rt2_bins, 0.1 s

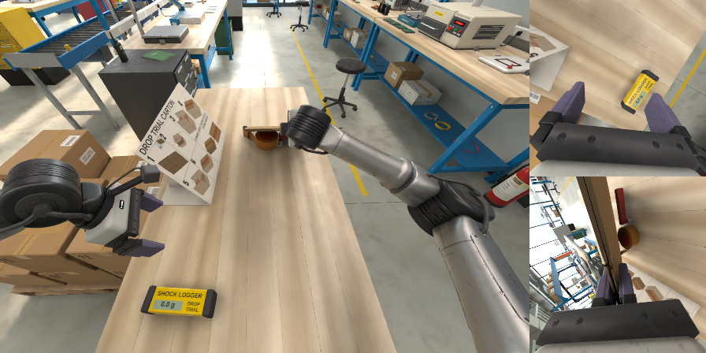R 688 -201 271, 78 -14 -60, -60 11 -80, 9. L 462 174 250, 6 -42 -91, -99 -14 0, 94. Base. Head -12 50. Camera 236 -16 625, 63 -13 -77, -21 -98 0

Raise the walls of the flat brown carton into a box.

0 119 127 129 129 129 128 252 128 128 128 128 128 128 1 128 128 128 128 128
